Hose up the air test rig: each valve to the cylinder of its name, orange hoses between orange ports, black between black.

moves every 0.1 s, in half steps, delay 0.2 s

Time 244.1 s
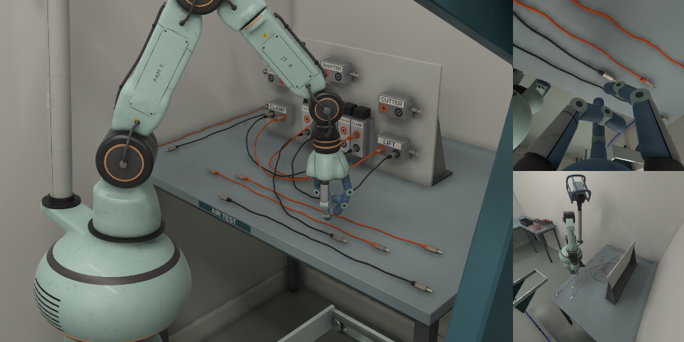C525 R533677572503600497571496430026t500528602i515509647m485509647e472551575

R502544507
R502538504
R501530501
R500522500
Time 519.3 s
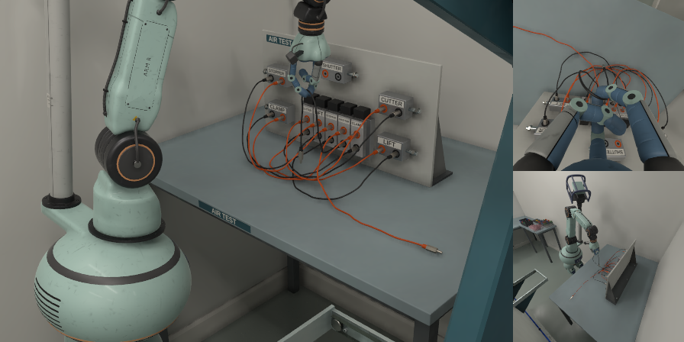C525 R525622624495599509452490587010t500527598i506501644m495501644e452543581

hold
Rt500501502
hold
R494502500t500500498
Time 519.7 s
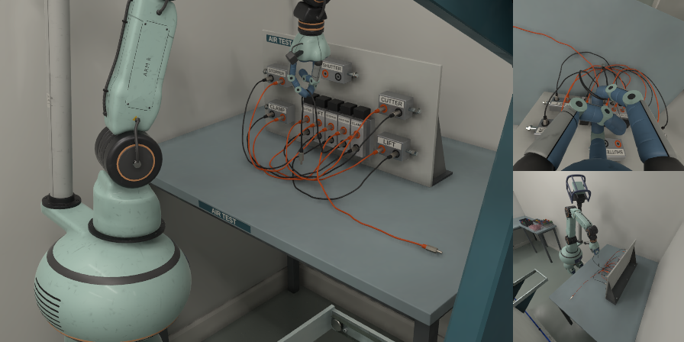C525 R525622624495599509452490587010t500527599i506501644m495501644e452543581

R480504498500498500500t500499499
R466508498500492500500t500499499
R455512498500486500500t500499499
R449514498500482500500
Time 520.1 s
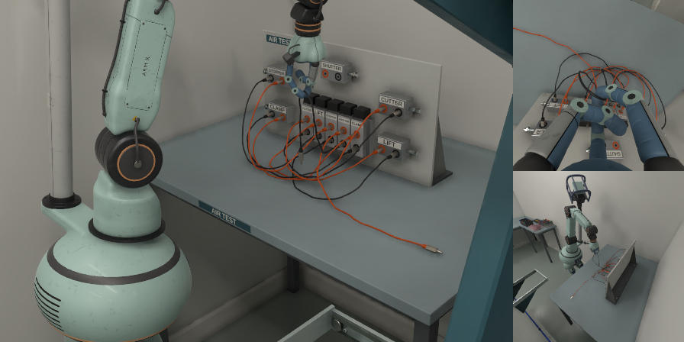C525 R521623624495599509449490586010t500527599i506501644m495501644e449542579

R446518498500480500500t500501500
R446522498500478500500t500501501
R449524501500476500500t500501502
R453530502500478500500
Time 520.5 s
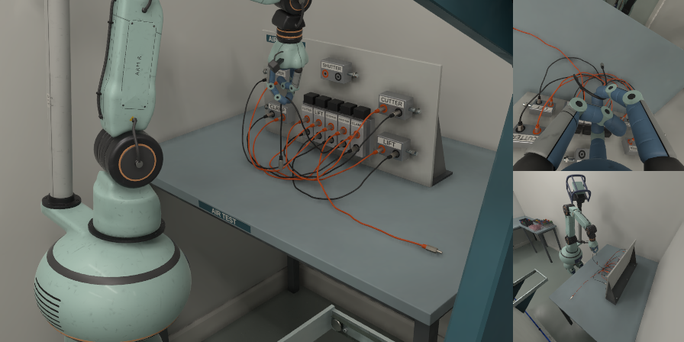C525 R509627624494599508437490577010t500527598i506501644m495501644e442540576

R458536501500480500500
R467540499500484500500t500499499
R480542498500490500500
R496540493
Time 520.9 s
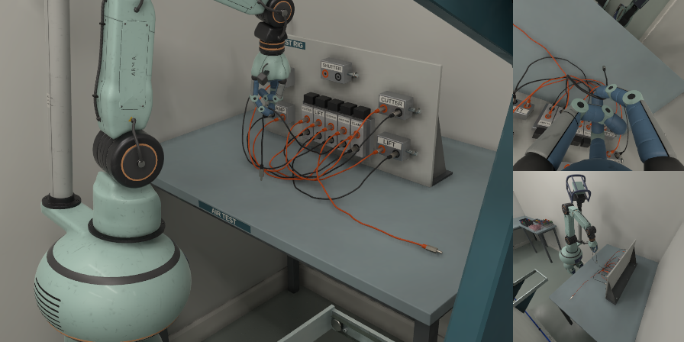C525 R500635624493600507426490567010t500527599i506501644m495501644e438540574

R512534484t500500499
R523532473
R532536464
R533540462t500500501
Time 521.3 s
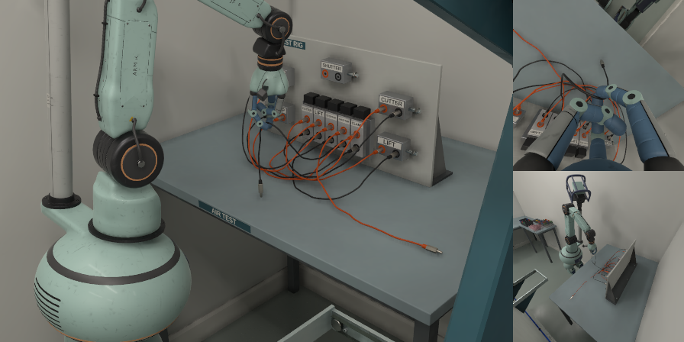C525 R502643620493599507425490565010t500527598i506501644m495501644e441540576

R535544464500500500500
R532544464t500501502
R532544464
R530544465t500500498
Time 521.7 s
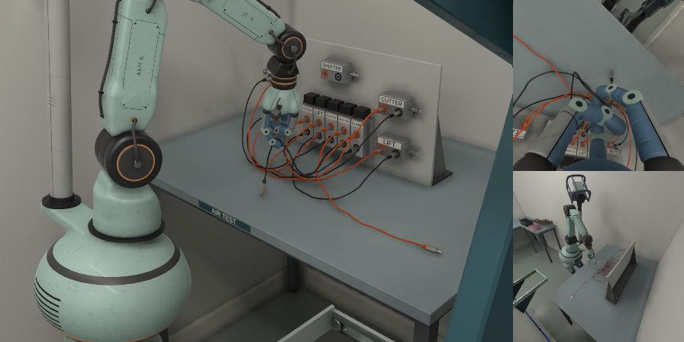C525 R509653612492599507425489565010t500527599i506501644m494501644e448542578

R529546467t500499499
R529550467t500499499
R526550470t500499499
R525552471t500500499
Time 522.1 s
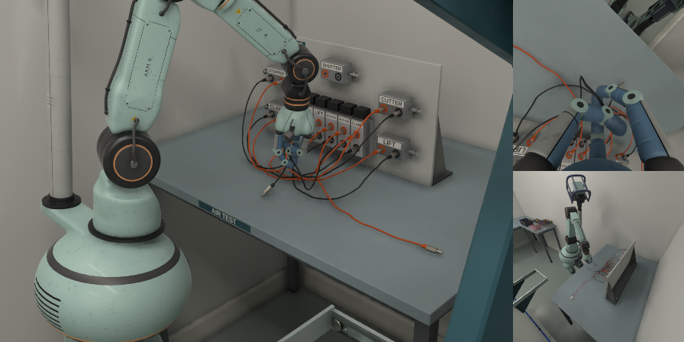C525 R516663605492599507425489565010t500527598i506501644m494501644e457545580

R523556473t500501500
R522556474t500501501
R519556477t500501502
R518556481t500500502
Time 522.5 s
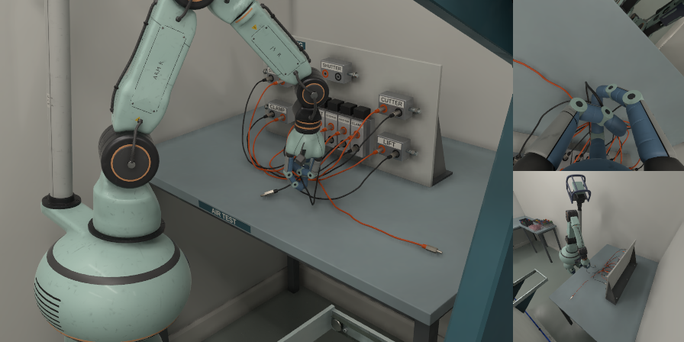C525 R521675599492599507425489565010t500527598i506501644m494501644e468550582

R514550486
R510542490t500499499
R507530493
R504518496
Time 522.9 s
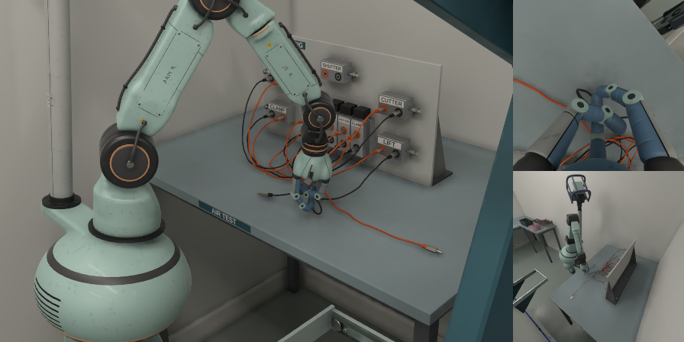C525 R524686595492599507425489565010t500527599i506501644m494501644e477555582

R501508499t500500499
hold
hold
Rt500500501
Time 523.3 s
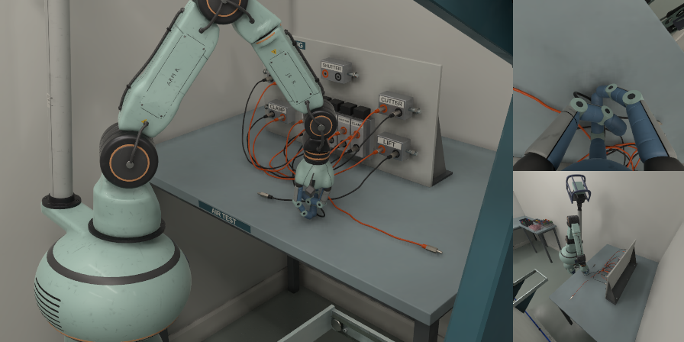C525 R525689595493599507425490565010t500527598i506501644m494501644e479556583

Ri504505501m497505501
Rt500501502
Ri504504501m496504501
Rt500500499i505504502m495503502
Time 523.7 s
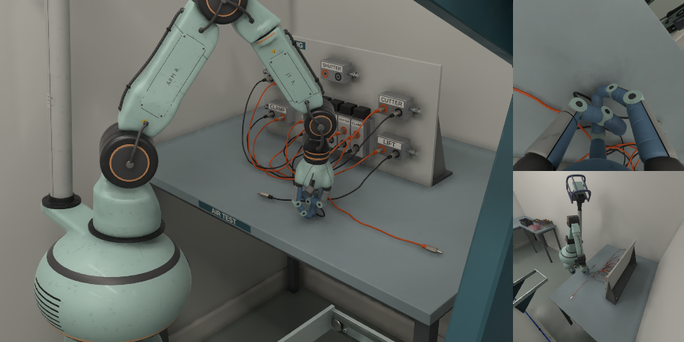C525 R525689595493599507425490565014t500527599i508504645m493504644e479556583

Rt500499499i505503502m494503502
Rm495503501
Rt500499499
hold
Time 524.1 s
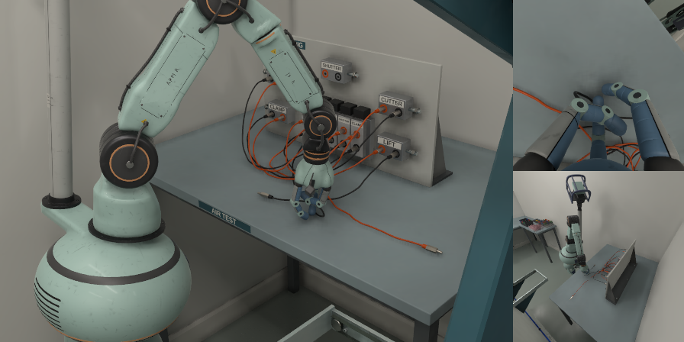C525 R525689595493599507425490565022t500527598i514508646m487507646e479556583

Rt500501500
Rt500501501
Rt500501502
hold
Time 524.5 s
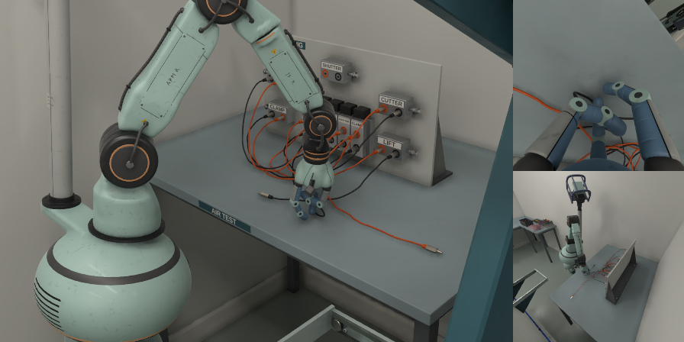C525 R525689595493599507425490565024t500527598i514508647m485508646e479556583

Rt500500502
R501496501t500500503
R504482504t500501503
R506468511500498500500
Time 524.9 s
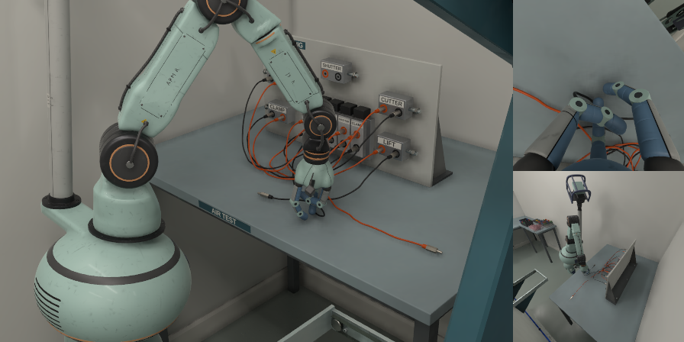C525 R525689595493599507425490565025t500528601i514508647m485508646e479556583

R502454518499498499500
R489448526499496499500
R474442539497496497500
R459448552497494497500t500500499
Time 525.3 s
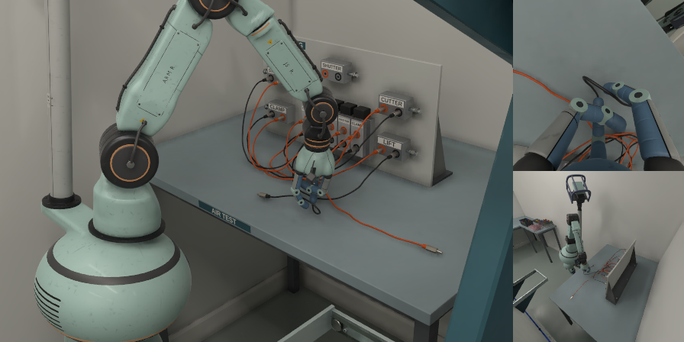C525 R525679599493600506424491564025t500529603i514508647m485508646e472552583

R448458563497494497500
R442470569497494497500
R441486568497494497500t500500501
R448498558499494499500
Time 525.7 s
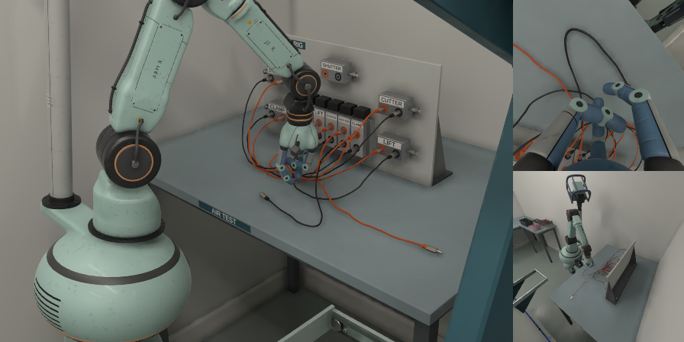C525 R514670612496600503421495561025t500529602i514508647m485508646e459547584

R457506548
R467512540500498500500
R478520526t500500499
R486520514
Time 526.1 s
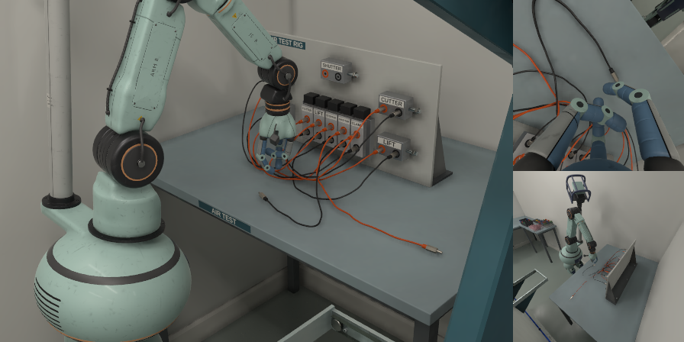C525 R504670623498600502419497558025t500529603i514508647m485508646e456546587

R493512507
hold
hold
hold
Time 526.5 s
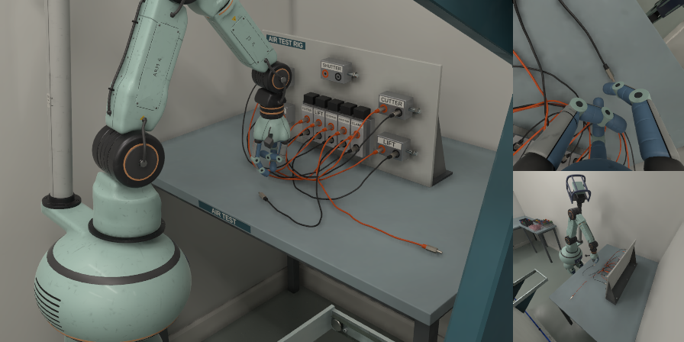C525 R502673625497600502419497558025t500529602i514508647m485508646e457547588

R497508494500514500500
R493516487500528500500
R491518486500532500500
R490516488500532500500
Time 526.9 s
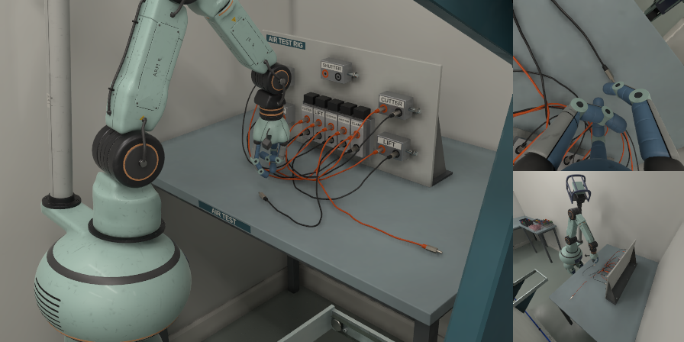C525 R501675623498600502425497566025t500529602i514508647m485508646e457547588

R493516490500534500500
R493518490500534500500
R493520490500532500500
R494522492500530500500
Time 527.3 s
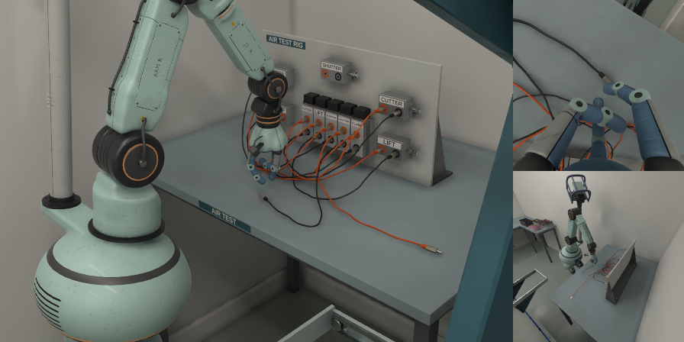C525 R499679621498600503445497583025t500529602i514508647m485508646e458547588

R494530492500520500500
R494536494500508500500
R496532496500502500500
R499526499
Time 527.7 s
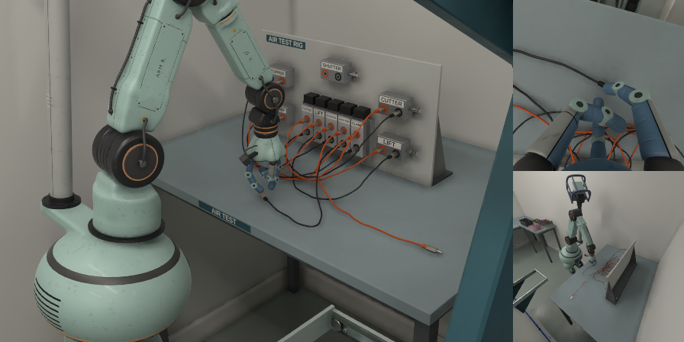C525 R498685619498600503458497591025t500529602i514508647m485508646e461549591

R499518499
R500508500
R500504500
hold
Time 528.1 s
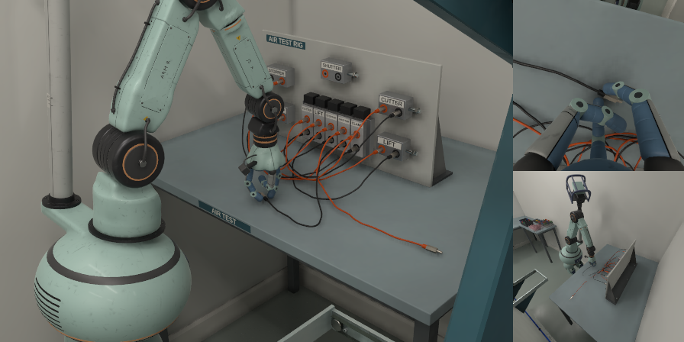C525 R498689619499600503458497591025t500529602i514508647m485508646e464551593

hold
Ri501501500m506497500
Ri494497500m512494494
Ri488493493m512493493
Rm512493493
